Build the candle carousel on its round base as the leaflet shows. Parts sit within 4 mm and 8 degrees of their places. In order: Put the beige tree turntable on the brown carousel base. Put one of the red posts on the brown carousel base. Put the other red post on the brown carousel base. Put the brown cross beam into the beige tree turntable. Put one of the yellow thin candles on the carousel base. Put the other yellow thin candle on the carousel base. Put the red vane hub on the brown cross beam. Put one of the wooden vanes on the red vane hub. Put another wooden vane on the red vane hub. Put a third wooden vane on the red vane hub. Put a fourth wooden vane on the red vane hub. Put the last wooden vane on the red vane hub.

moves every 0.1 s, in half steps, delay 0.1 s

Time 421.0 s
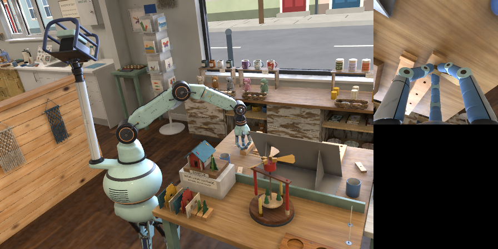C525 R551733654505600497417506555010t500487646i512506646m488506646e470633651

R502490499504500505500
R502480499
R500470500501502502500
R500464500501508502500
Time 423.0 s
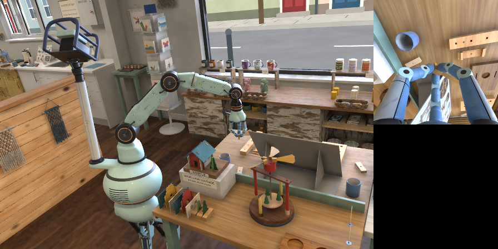C525 R543701635501600498598499519010t500488646i512506646m488507647e459615642

R488480473499594498500
R488478473497594499500
R488476473497594499500
R486478473499594498500
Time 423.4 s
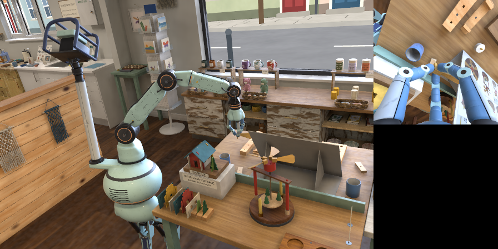C525 R540697629501600497591498458010t500488646i512506646m488507647e457611640

R485478472499594498500
R486476469499594498500
R485476467497594499500
R483476466497594497500
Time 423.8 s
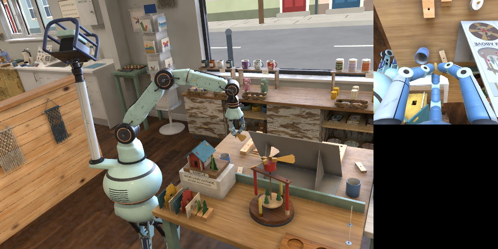C525 R537691622500600497533497406010t500488646i512506646m488507647e454609637

R483474466497594497500t500501500
R481470462498594496500
R481468456498590496500i493499497m507498496
R475464448497572499500
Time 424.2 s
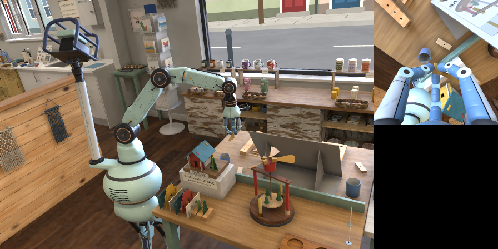C525 R533686615500600496472496404010t500487646i512506646m488507647e450605635

R471458439498550501500
R465450426500528500500
R462444419
R464450424m507499497
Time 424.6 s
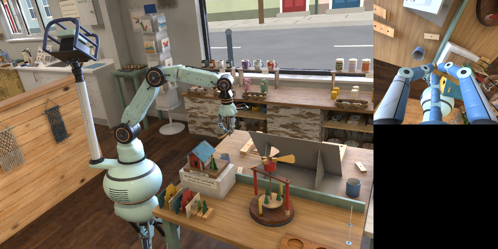C525 R526675600499600496436497423010t500488646i512506646m488507646e446602630

R470458437498500501500
R480472454
R487482471
R494492487
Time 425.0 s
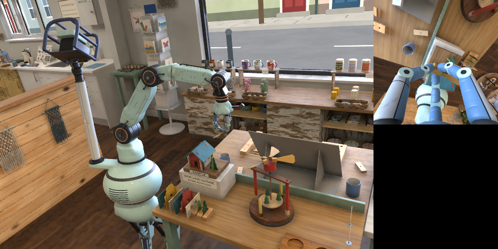C525 R520667588500600496436496423010t500488646i512506646m488507646e442599625

hold
R500500500
hold
B499500500
B496502502
B490505507
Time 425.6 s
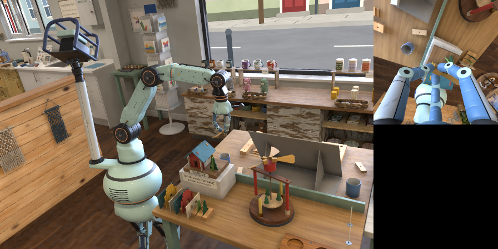C525 R520666586499600495436496423010t500488646i512506646m488507646e441599624

B482508512
B474511516
B467515520
B461517524
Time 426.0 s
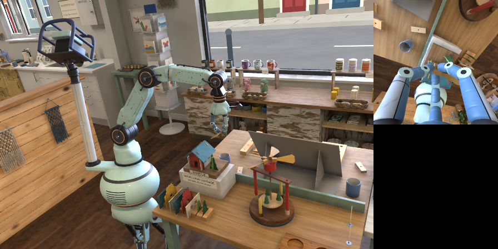C525 R516666585499600495438496421010t500488646i512506646m488507646e437599620

B455520529
B451522532
R499500498502500499500 B446523534
B442524537
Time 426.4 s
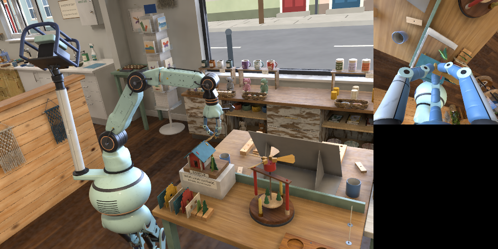C525 R507666580500600495445496416010t500488646i512506646m488507646e424599608

B439526539
B436527540
B435527541
B435527541
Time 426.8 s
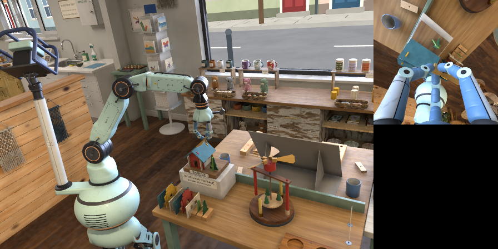C525 R495666572500600496455496411010t500488646i512506646m488507646e410599590

B437527540
B437527540
B439526539
B442525537
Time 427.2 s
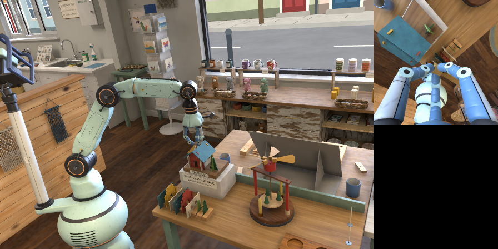C525 R485666563501600496465496406010t500488646i512506646m488507646e396599570

B447523534
B452521531
B457519527
B463516523
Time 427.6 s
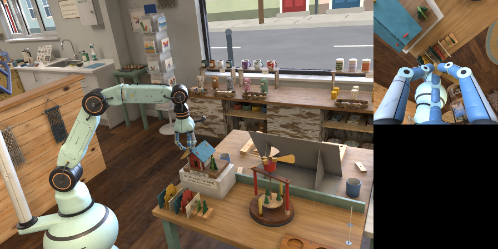C525 R474666552501600496477497403010t500488646i512506646m488507646e387599551

B470513519
B477510515
B484508511
B491504506
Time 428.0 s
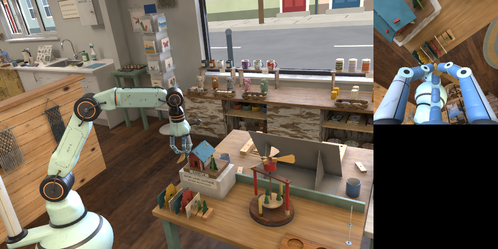C525 R470666546502600496483497402010t500488646i512506646m488507646e383599540

hold
hold
hold
hold
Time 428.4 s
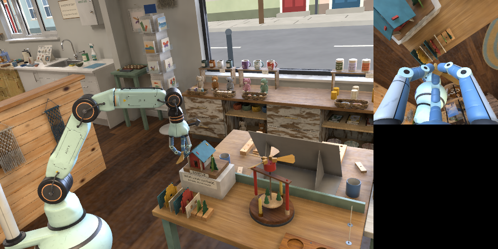C525 R469666545502600496484497401010t500488646i512506646m488507646e382599538

hold
hold
hold
hold
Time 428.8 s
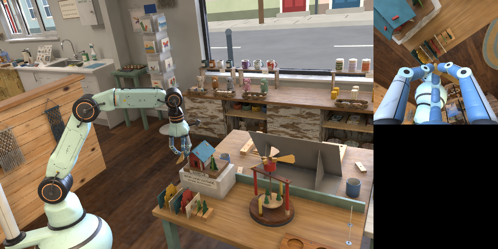C525 R469666545502600496484496401010t500488646i512506646m488507646e382599538

B496499504
B489496512
Rm507499498 B480493522
B471491530
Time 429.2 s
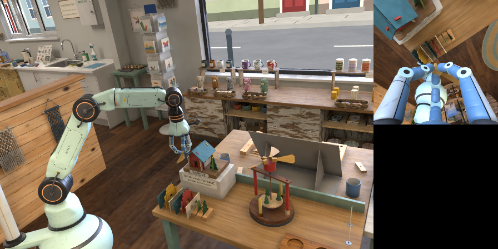C525 R470666546502600496486496401010t500488646i512506646m488507646e383599537

B462488539
Rm507499497 B455485547
B450482553
B445480558
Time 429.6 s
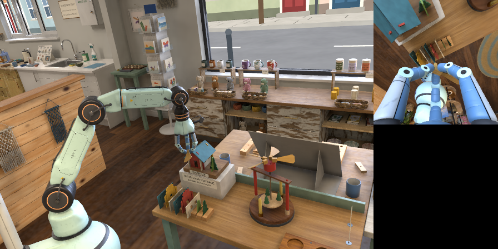C525 R476666548502600496499496400010t500488646i512506646m488507647e390599529

B442479563
B439478566
B436477568
B435476569
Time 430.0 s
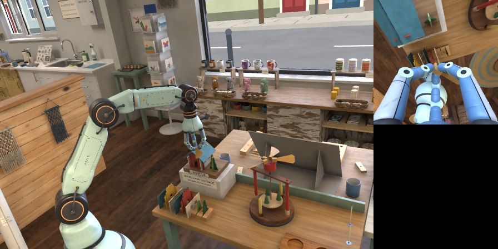C525 R484666552503600497516496401010t500488646i512506646m488507647e404599518

B435476570
B438477567
B441478564
B444480560
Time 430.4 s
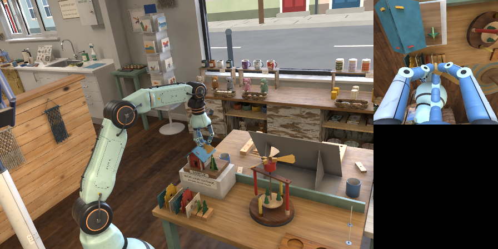C525 R494666561503600498538496408010t500488646i512506646m488507647e421599510

B450482553
B455485547
B462487540
B470490532
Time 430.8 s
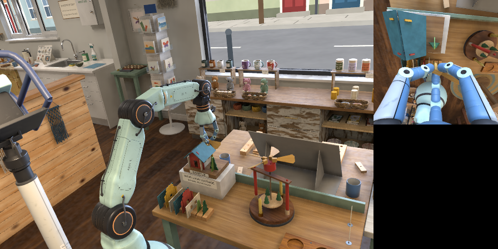C525 R499666567504600498552496415010t500488646i512506646m488507647e437599505

B479493523
B487496514
hold
hold
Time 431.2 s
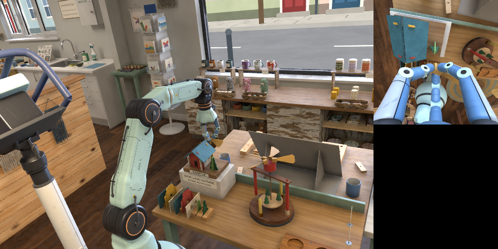C525 R501666571504600498557497418010t500488646i512506646m488507647e443599505

hold
hold
hold
R511498491500502500500
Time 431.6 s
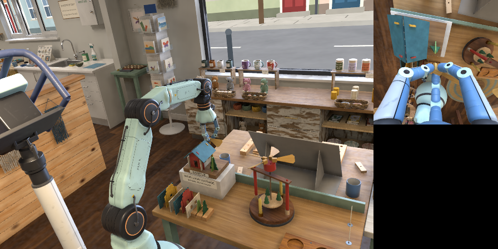C525 R500666570504600498557496418010t500488646i512506646m488507647e443599504

R522494479500504500500
R537488466500506500500
R554484454500510500500
R570482441500514500500
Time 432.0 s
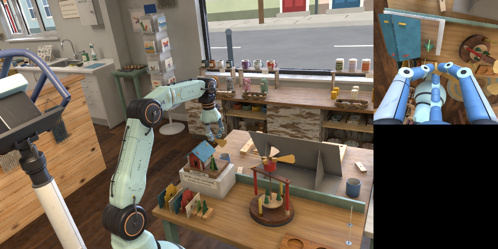C525 R505665566504600498555497417010t500488646i512506646m488507647e445599503

R579480432497518499500
R584478428497522499500
R585480425499524498500
R585484425499524498500
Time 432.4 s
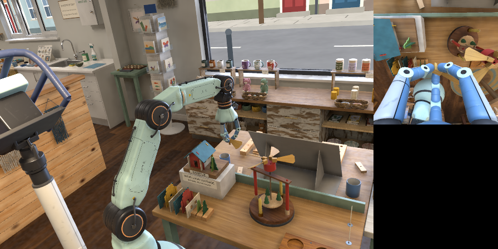C525 R522660552504600497543496410010t500488646i512506646m488507647e453599498

R585486425497524499500
R587490424497524499500
R588496426499524498500
R584508428499522498500
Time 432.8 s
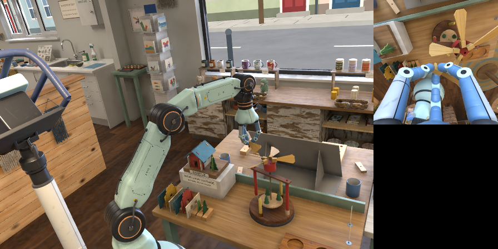C525 R543657534503600496524495403010t500488646i512506646m488507647e465603494

R577520433499518498500
R559536450499514498500
R536550469497510499500
R517546484
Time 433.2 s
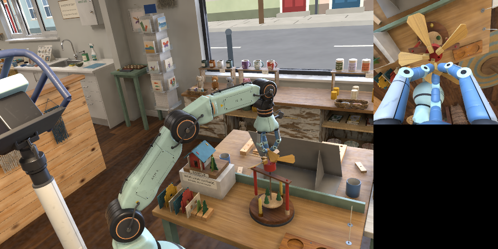C525 R558663521503600495511495401010t500488646i512506646m488507647e477610489

R505530496499502498500
R500514500
R498504501
hold
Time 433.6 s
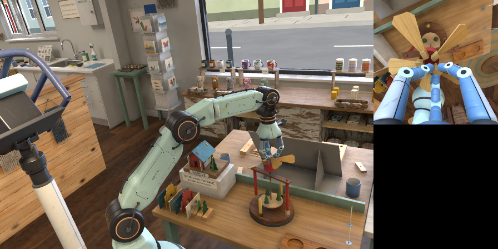C525 R559669520504600495509494401010t500488646i512506646m488507647e478611489

R500500500
hold
R500504500
R500508500
R500510500
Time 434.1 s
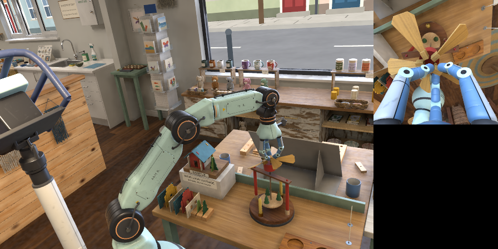C525 R559669520504600495509494401010t500488646i512506646m488507647e478611489

R500510500
R500510500
R499510498501500502500
R501510497
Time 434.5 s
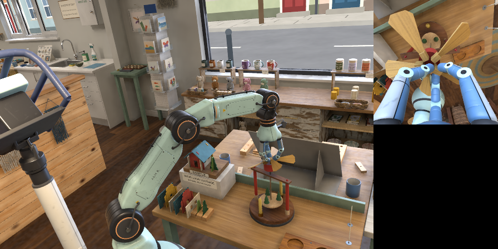C525 R559672520504600495509494401010t500488646i512506646m488507647e477611489

R501510497503502501500
R501510497503502501500
R501508497503500501500
hold
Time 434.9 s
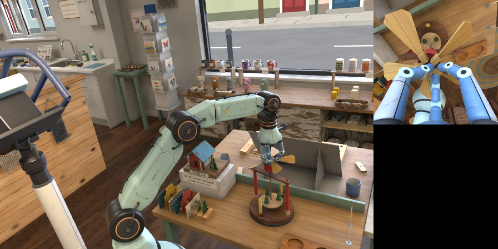C525 R560674519502600496509496400010t500488646i512506646m488507647e478611489

hold
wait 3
R498500501
hold
hold
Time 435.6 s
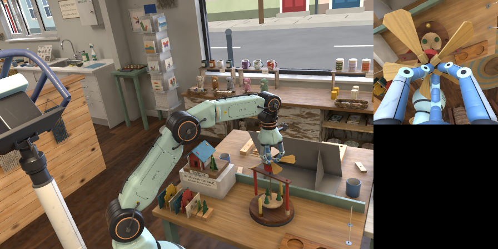C525 R560674519502600497509496400010t500488646i512506646m488507647e478611488

hold
Rt500501500i496500499m504499499
Rt500499500i499500500m501500500
Rt500498500i502501500m498501500
Rt500496500i503502500m497502500
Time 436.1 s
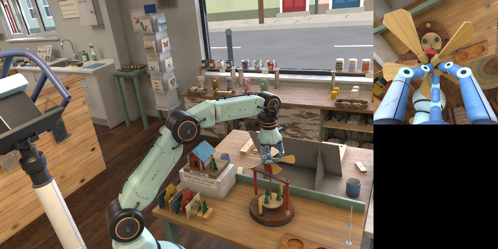C525 R559674519502600497509496400012t500487646i512507647m487507647e478611488

Rt500497500
hold
Rt500499500
hold
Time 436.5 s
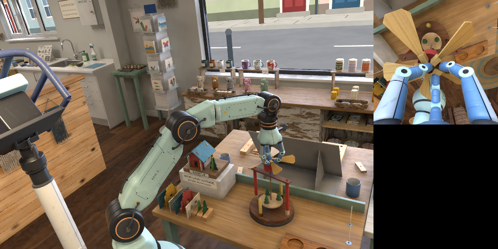C525 R559674519502600497509496400018t500484646i515508647m485509647e478611488

hold
hold
R500488500
R499472498
R502464486501500502500t500499501
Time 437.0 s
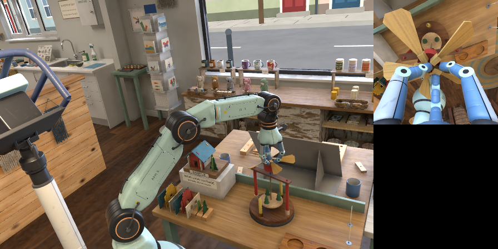C525 R559673519502600497509496400019t500483646i515508647m484509647e478611488

R504464470503500501500
R508476448504500500500
R509486432504500500500
R509502441503500501500
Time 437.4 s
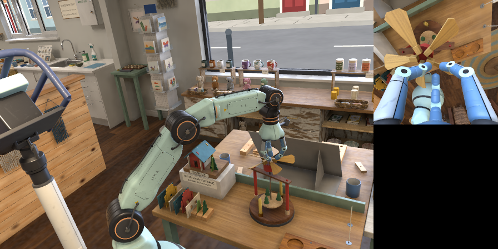C525 R560666513502600499509498400019t500482647i515508647m484509647e478609485

R505512463503500501500
R502516486
R500512496
R500512500
